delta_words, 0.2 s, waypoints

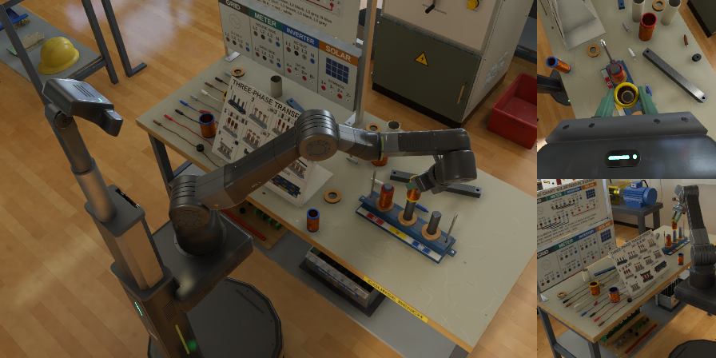R 371 1218 968, -26 84 48, 88 0 48, 40. Base. Camera 1437, -4 77 63, 100 5 0

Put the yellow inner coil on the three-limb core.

R left 1 down 8 near 1 close 12 B500500500
